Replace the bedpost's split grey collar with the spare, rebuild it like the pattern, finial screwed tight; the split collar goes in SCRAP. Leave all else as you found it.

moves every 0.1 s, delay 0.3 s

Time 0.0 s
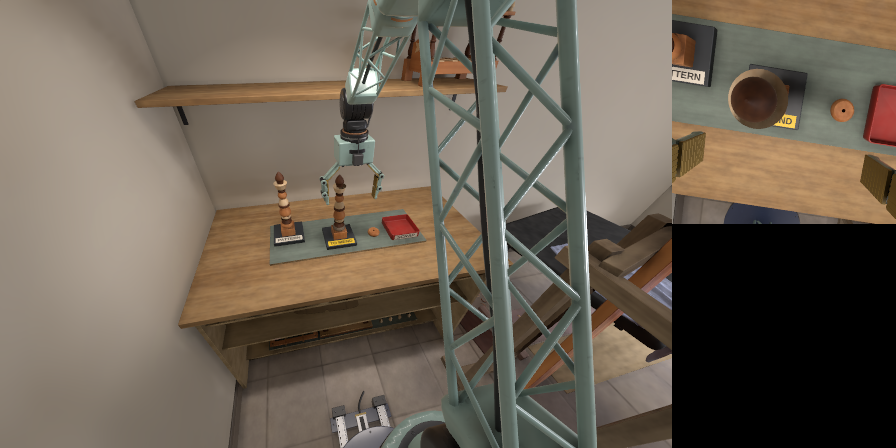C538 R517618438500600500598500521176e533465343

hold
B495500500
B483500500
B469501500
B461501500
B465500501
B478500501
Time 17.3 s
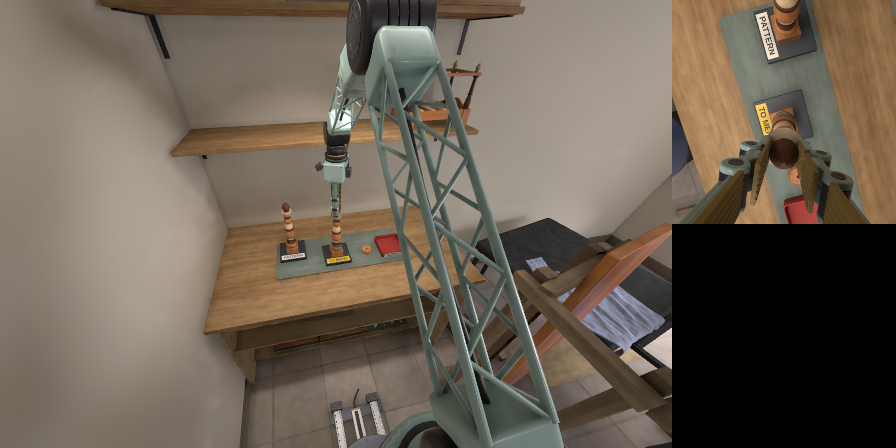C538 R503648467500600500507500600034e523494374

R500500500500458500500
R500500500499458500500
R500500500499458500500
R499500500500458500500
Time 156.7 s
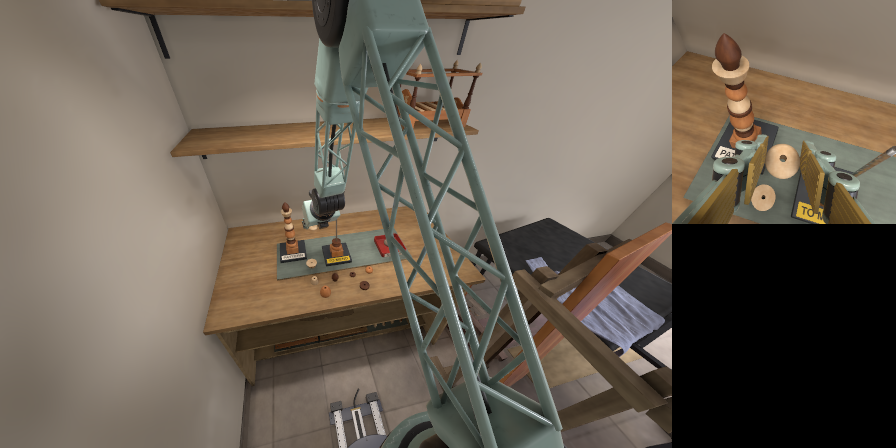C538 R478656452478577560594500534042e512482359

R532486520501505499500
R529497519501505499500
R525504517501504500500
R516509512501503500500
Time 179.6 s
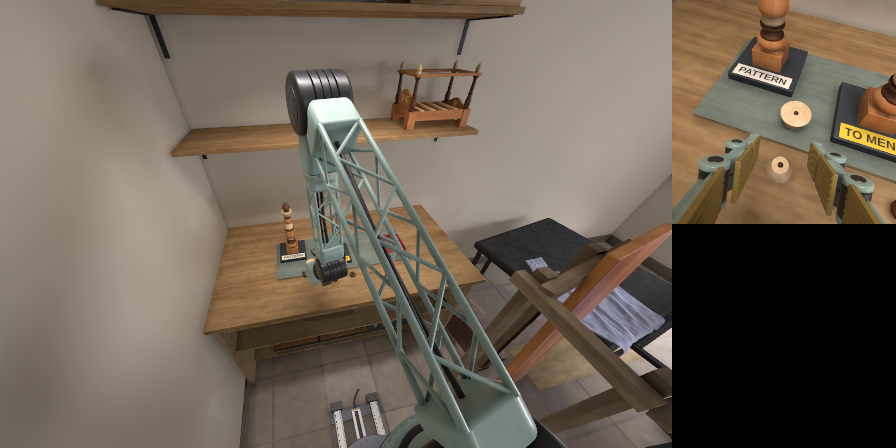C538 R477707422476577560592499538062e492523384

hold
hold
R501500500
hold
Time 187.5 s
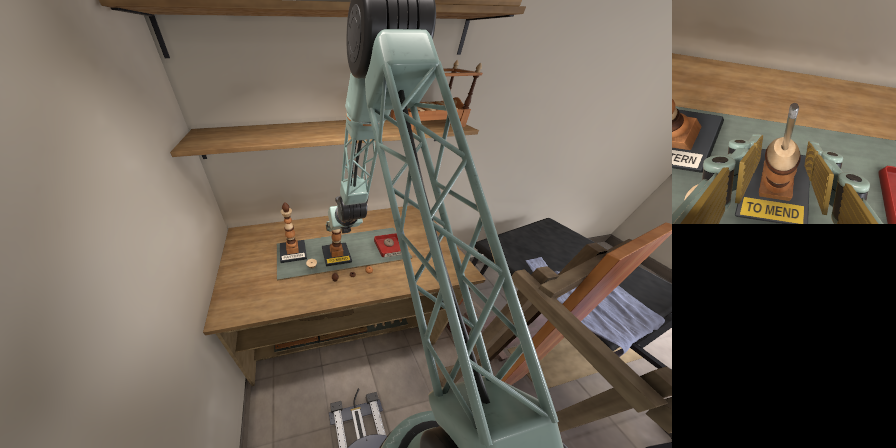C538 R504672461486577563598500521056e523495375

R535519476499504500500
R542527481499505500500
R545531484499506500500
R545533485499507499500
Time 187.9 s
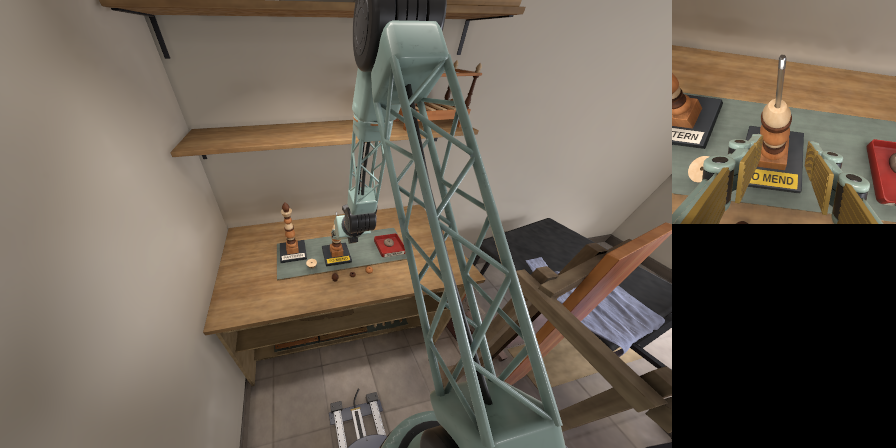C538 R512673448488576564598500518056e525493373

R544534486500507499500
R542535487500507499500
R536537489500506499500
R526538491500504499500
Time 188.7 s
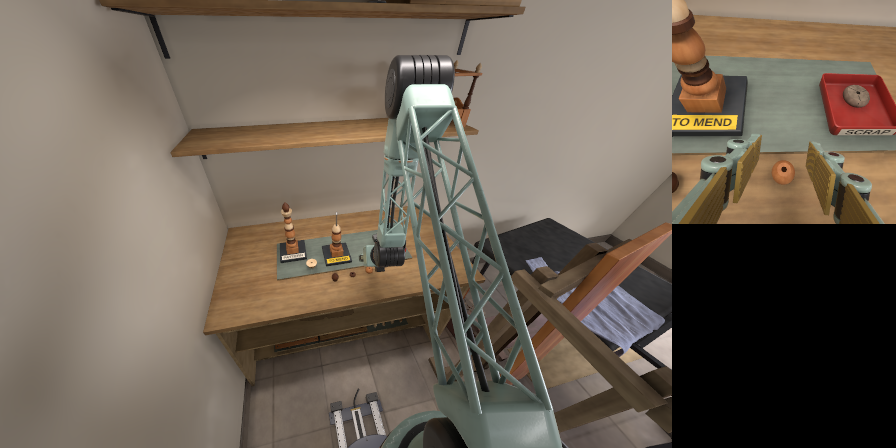C538 R544702436497576564600500504059e545518393

R499511499
hold
R501500500500500500500
hold
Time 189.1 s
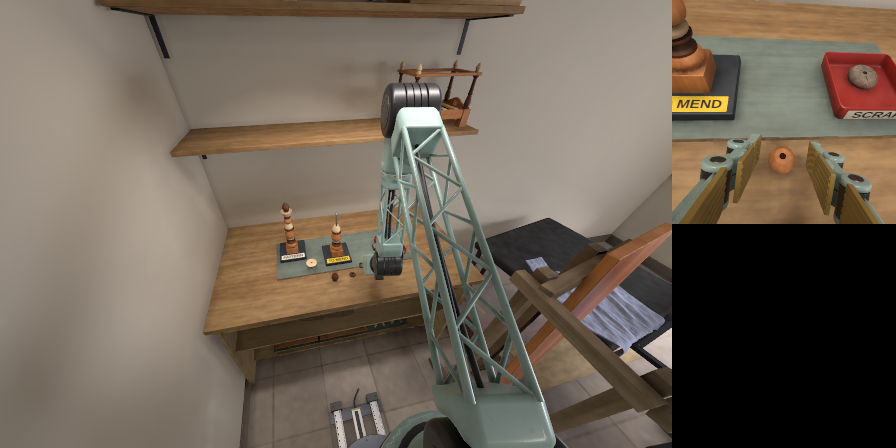C538 R544713436498577564600500503059e545531400

hold
R500504502500500500494
R500509504
R500514506
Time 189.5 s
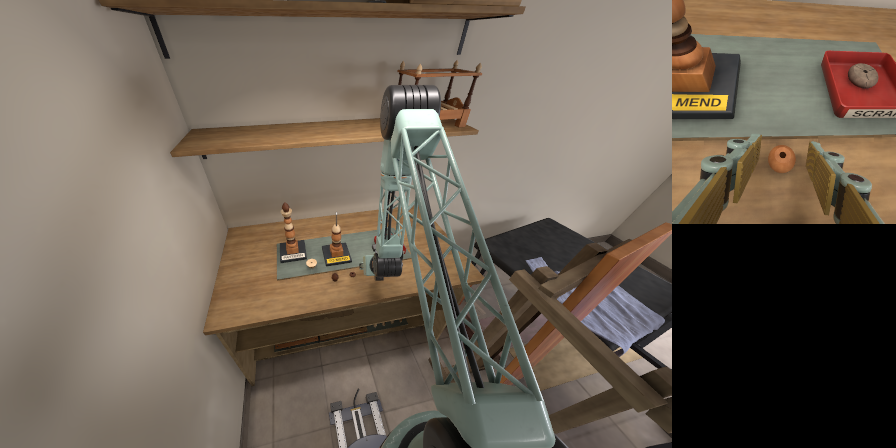C538 R544713436498577564600500503059e545532400

R500516506
R500514504
R500511502
R500506500
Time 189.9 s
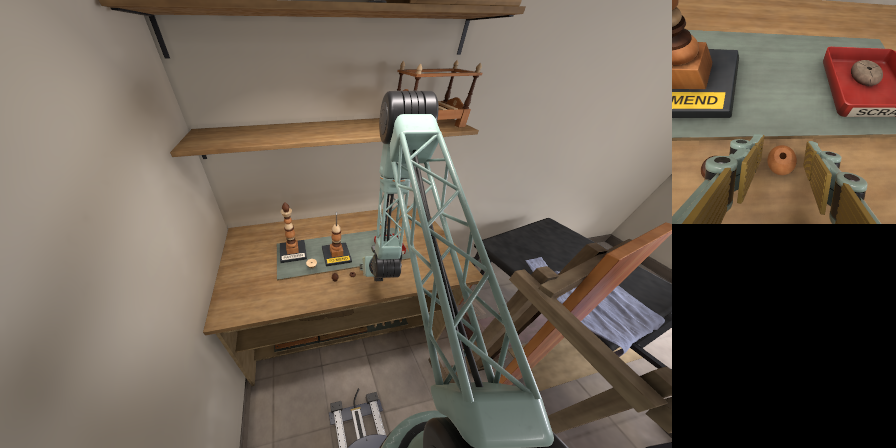C538 R544717438498577564600500503053e545535402

hold
hold
R500499499500500500478
R500500500
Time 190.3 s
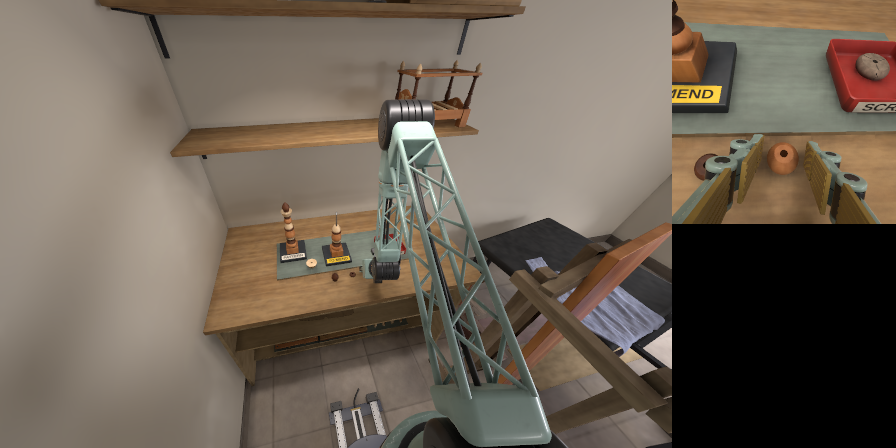C538 R544721439498577564600500503053e545540404

hold
hold
hold
hold
R500500500500500500492
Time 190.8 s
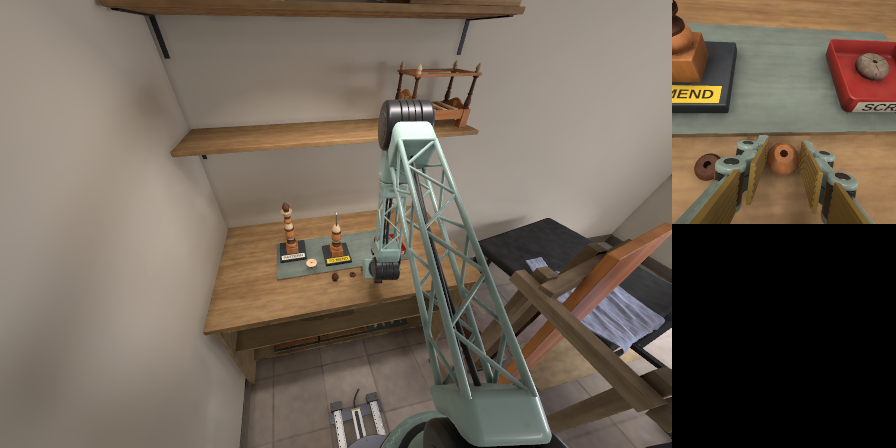C538 R544721439498577564600500503038e545540404

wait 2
R500493500
R499485500
R498473501
R496464502
R492455505499499500500
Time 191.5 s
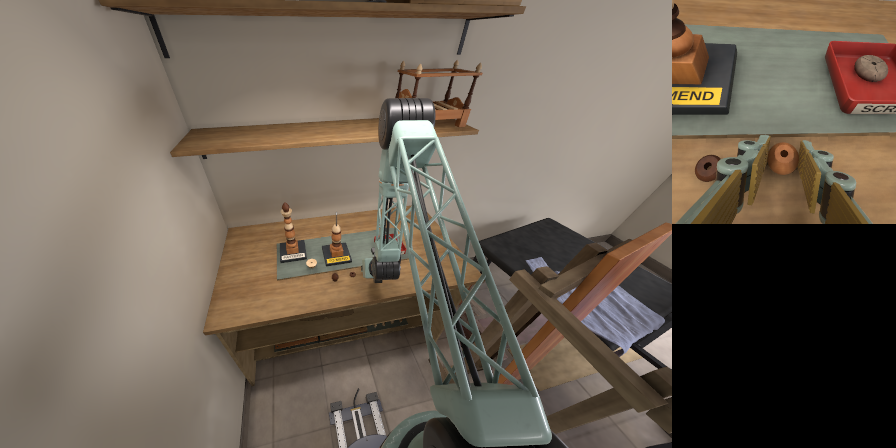C539 R544719439498576564600500503037e545539403

R488450507500498500500
R484450509500497500500
R482451510500497500500
R481451511500497500500
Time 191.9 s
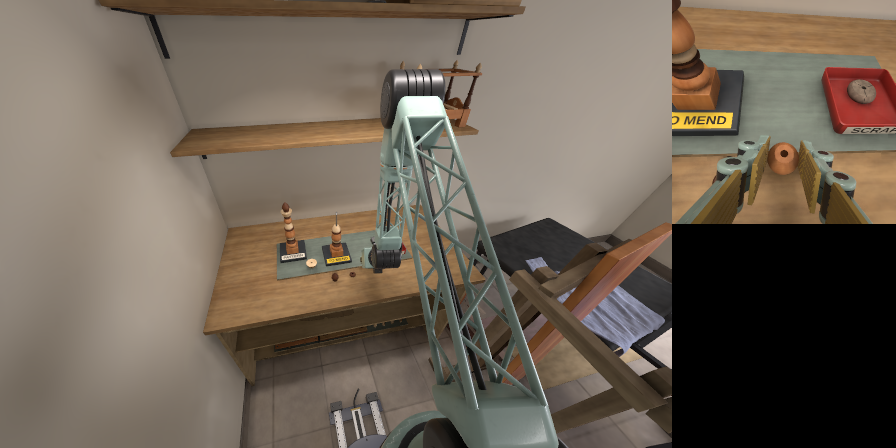C538 R542703440498577564600500504037e544524396

R480451511500497500500
R480451512500497500500
R480452511500497501500
R480452511500497501500
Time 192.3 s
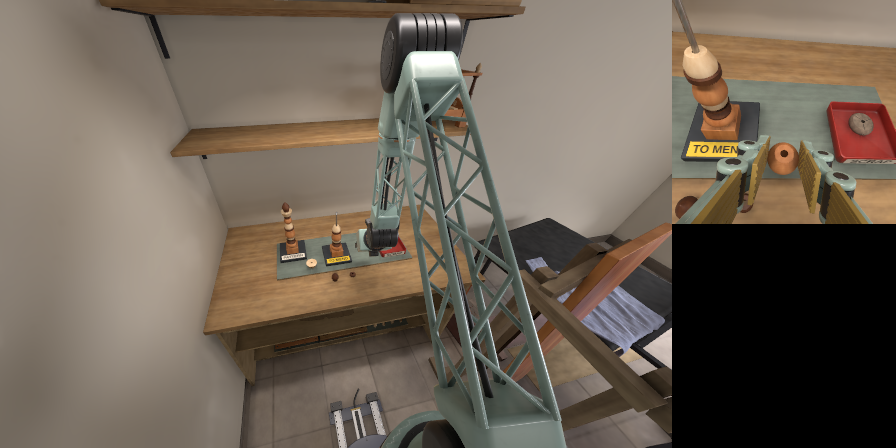C538 R534680445495577564600499508037e538498379

R480452511500497501500
R478453512500497500500
R477455514501497500500
R475459516501496500500
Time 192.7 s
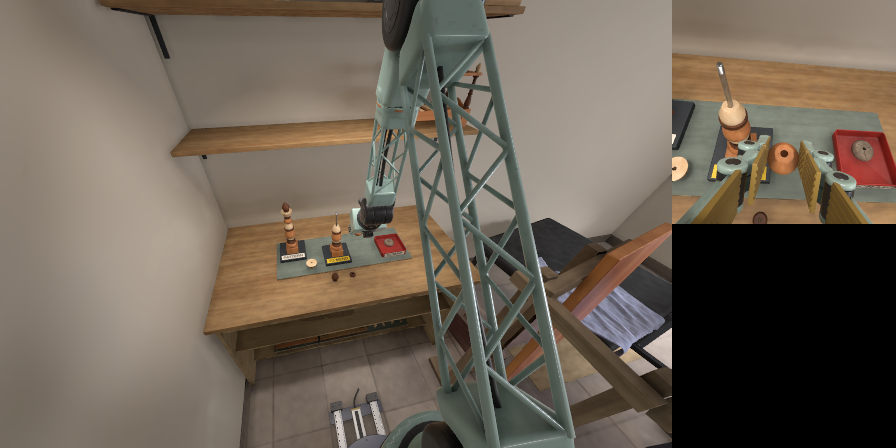C538 R526663449493577563599500511037e536485368

R473464518500496501500
R473476520500496501500
R474488521501497500500
R476499521502497501500
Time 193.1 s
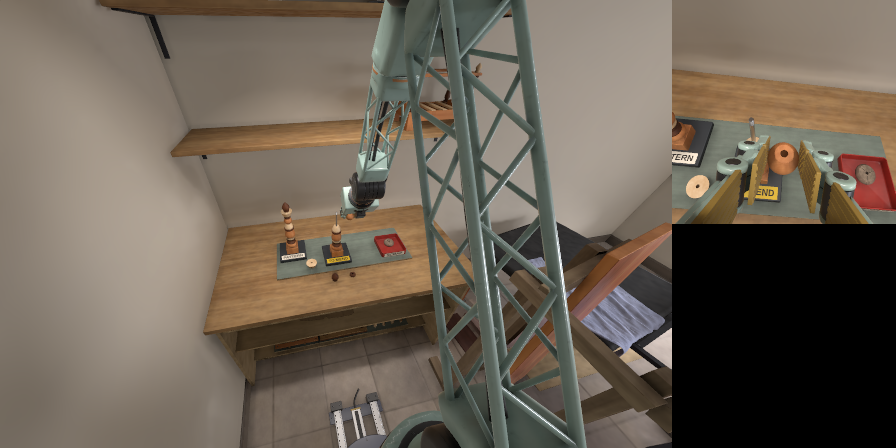C538 R516644455490577563599499516037e533473354

R478504518502497501500
R486508511
R493511506
hold
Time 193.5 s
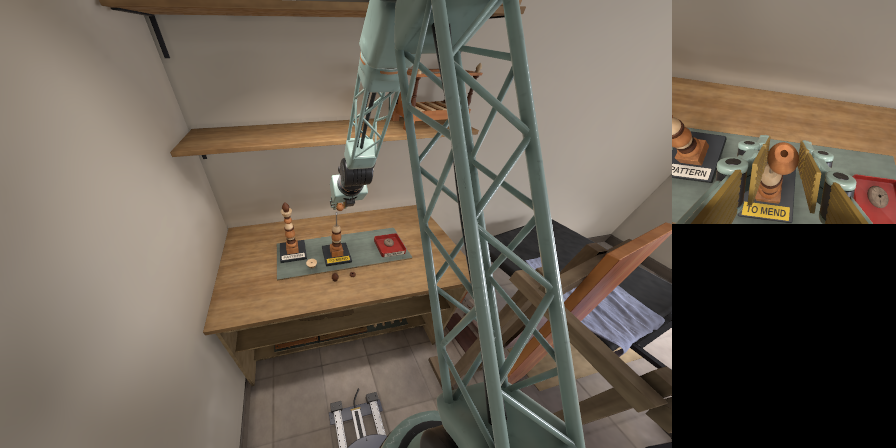C538 R506640463488577562598500520037e529472352

R500503500
hold
hold
R500505500
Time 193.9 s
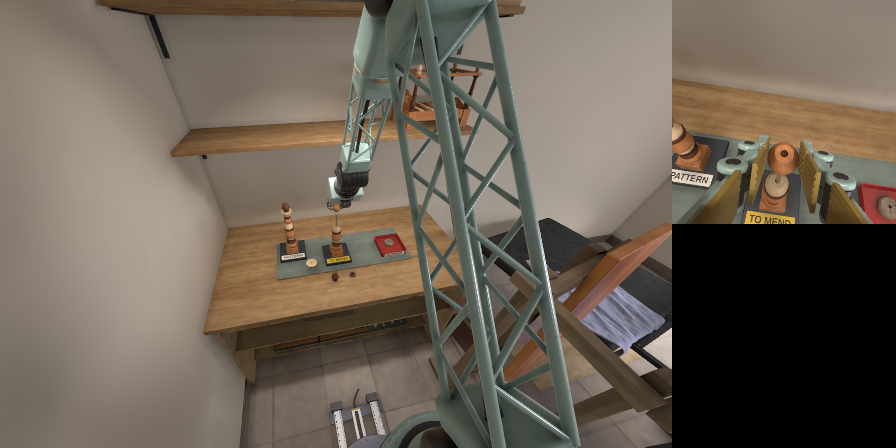C539 R503643466486576563598500521037e527476356

R500510499
R500515500
R500517500
R500521500
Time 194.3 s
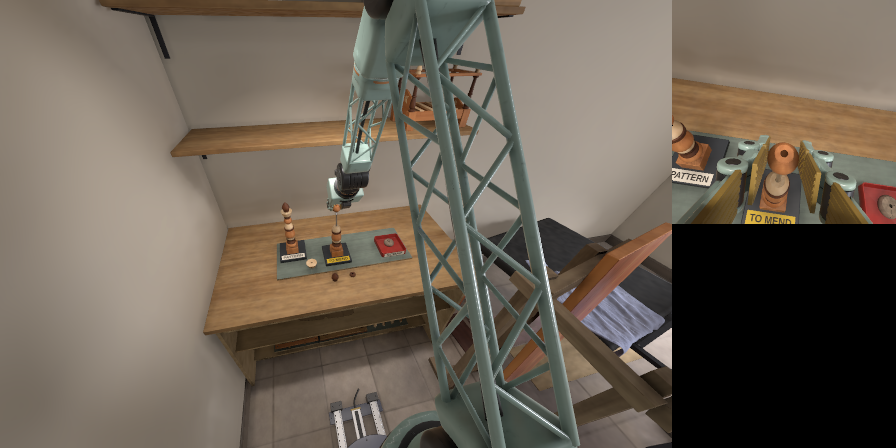C538 R503644466486577563598500521037e527476357

R500527500
R500534501
R500534500
R500526500
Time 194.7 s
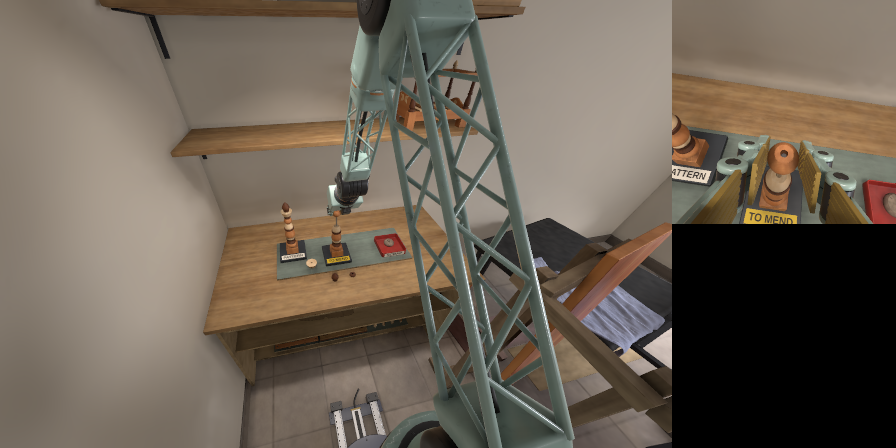C538 R503652466486576563598500521037e526481361

R500518499500500500515
R500508499
hold
R500500500
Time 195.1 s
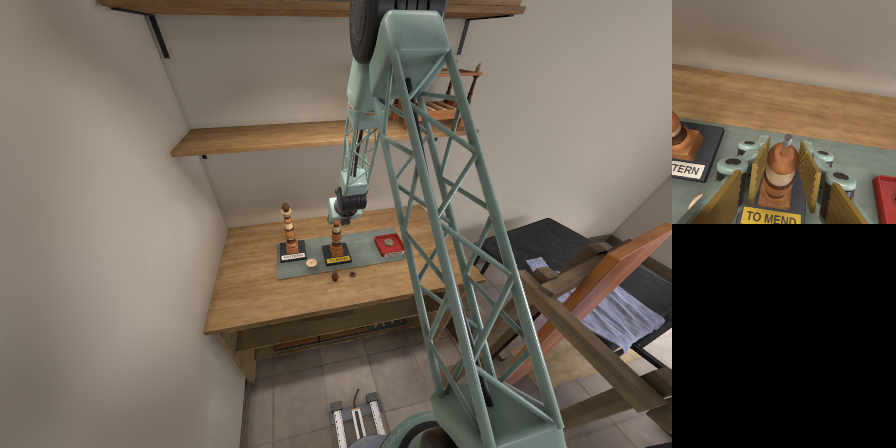C539 R503665466486576563598500521037e524490370

hold
hold
R502498494
R504497486
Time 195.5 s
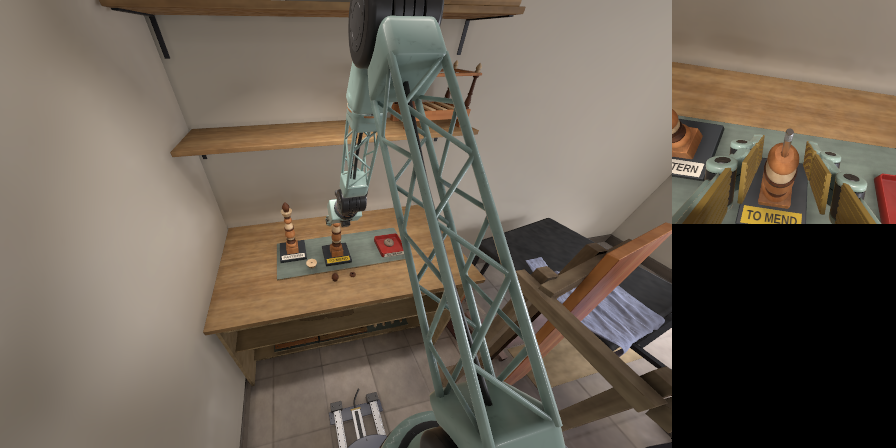C538 R503666465486576563598500521053e523491371

R506495475
R508496467
R511502465
R513511467499501500500
R516525471
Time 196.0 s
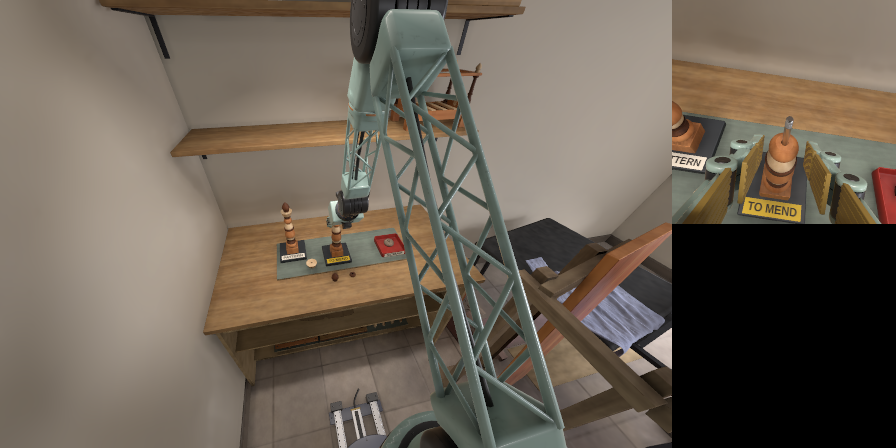C538 R504665460486576563598500521053e524489369

R519535474499502499500
R522542476500503500500
R522545478500503500500
R521546479499502500500
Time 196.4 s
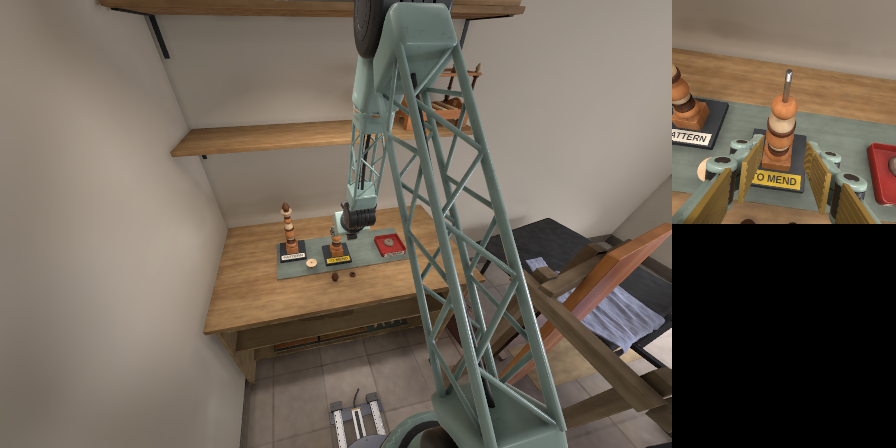C538 R509669446487576563598500520053e526489370

R519546480499502499500
R516547484499502499500
R512547487500502500500
R507543493500502500500
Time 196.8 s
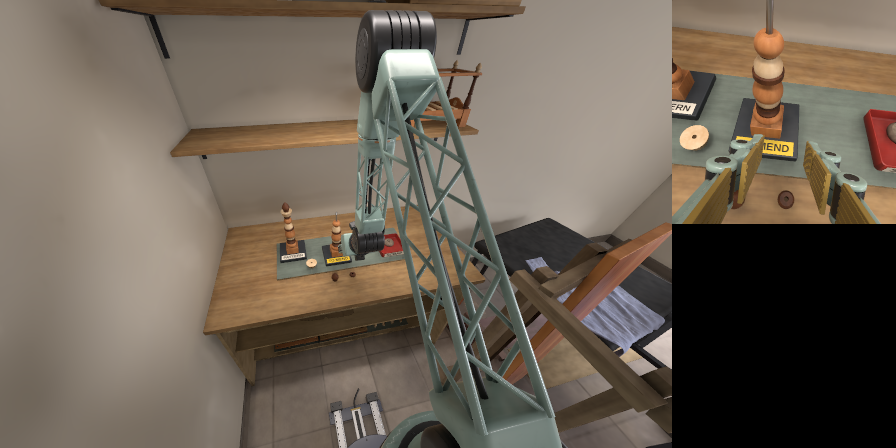C538 R518687437489576564599500517053e528504383

R502538497
R500529499
R500520500
R500509500
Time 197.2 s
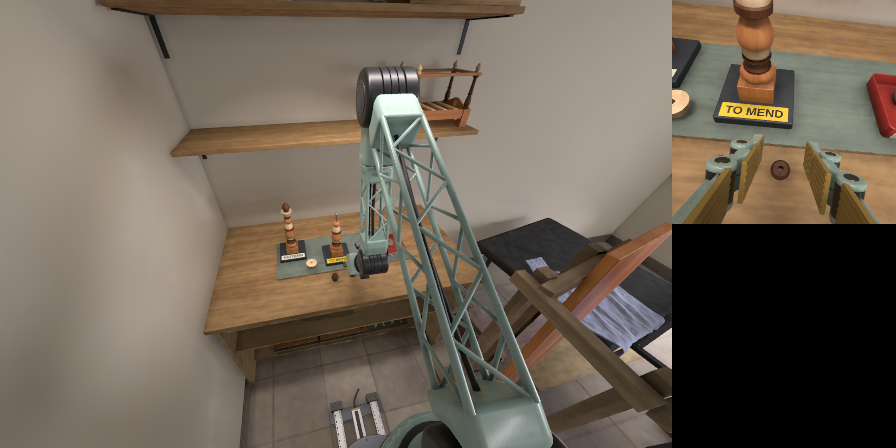C539 R523706431490576564599501514053e529525395

R500503500
hold
hold
R499503502500500500494
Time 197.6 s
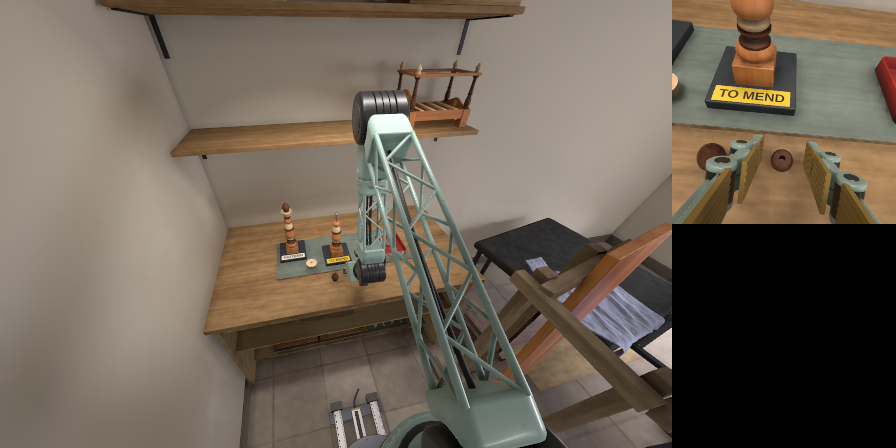C538 R523715431491576564599500514053e528535400

R499507504
R499511506
R500513505
R500512503
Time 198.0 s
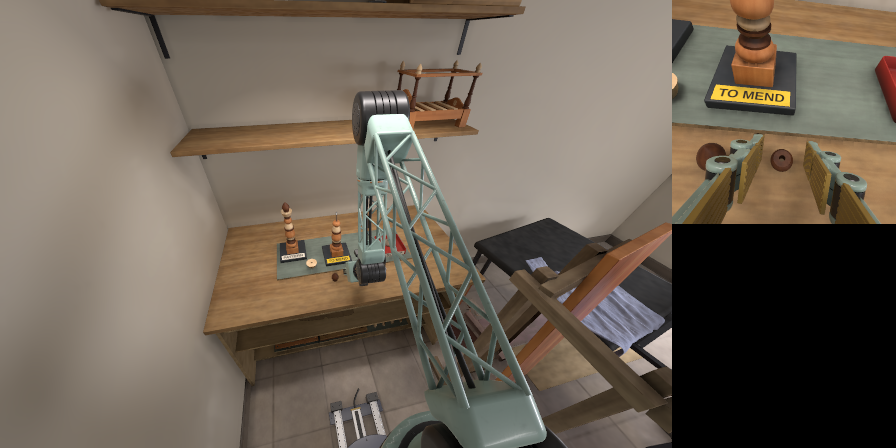C538 R523715432491576564599500514053e528535400

R500510502
hold
hold
R500500499500500500478
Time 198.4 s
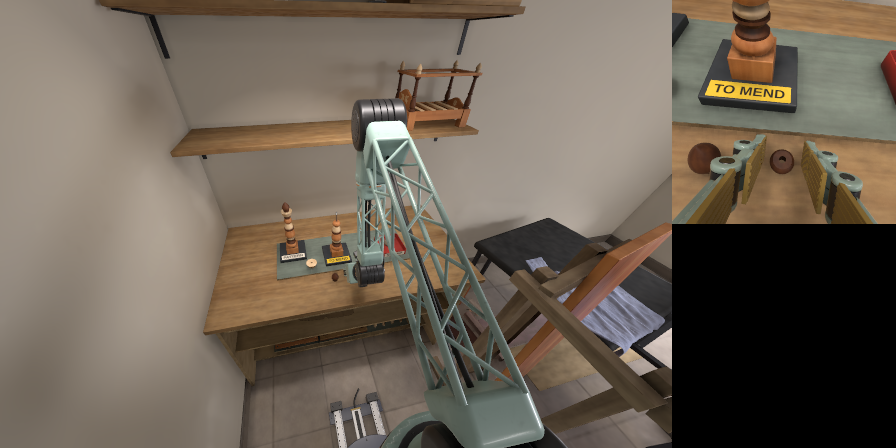C538 R523720433491577564599500514047e528540402

hold
hold
hold
hold
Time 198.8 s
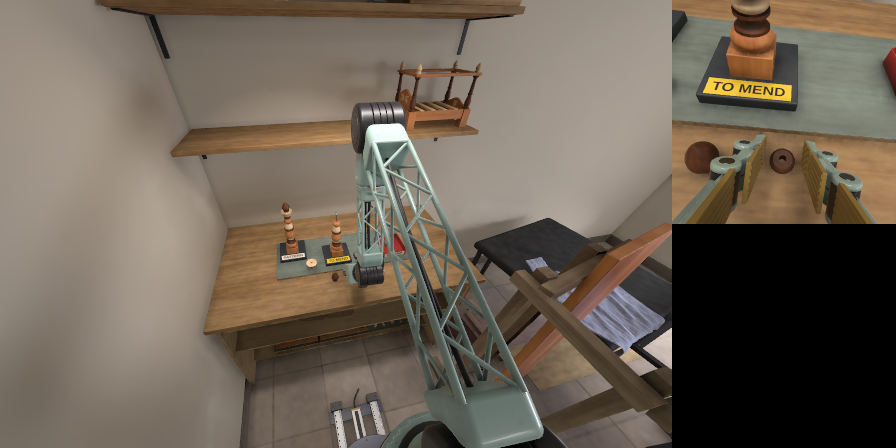C538 R523721434491576564599500514047e528541403

hold
hold
R500500500500500500494
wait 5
R500492500
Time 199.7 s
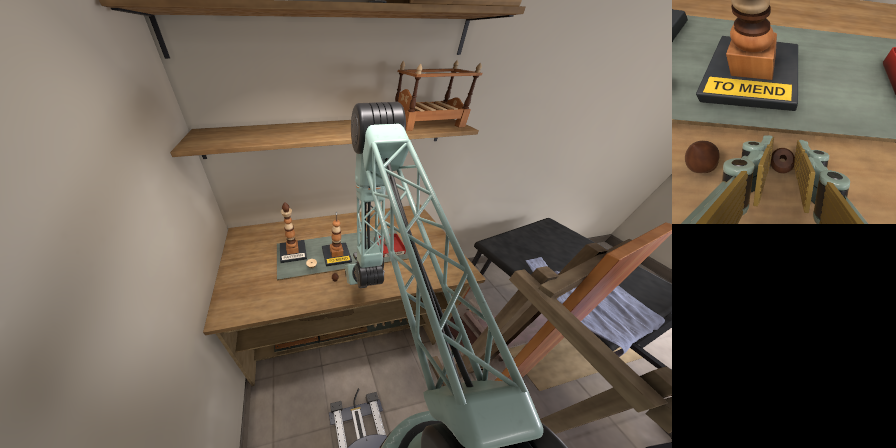C538 R523722434491576564599500514028e528541403

R500483501
R499469501
R498459503
R495451506499499500500
R494446509
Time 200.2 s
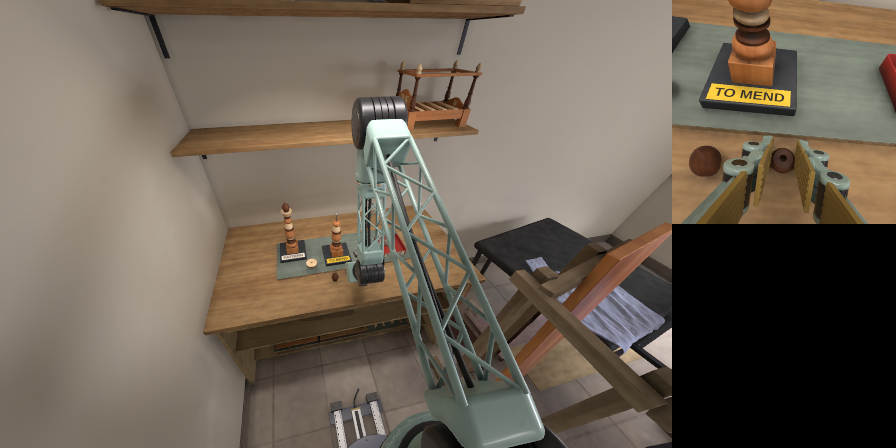C538 R523717434491576564599500514028e528538402

R492445512
R491445513500499500500
R490446514
R490446514500499500500
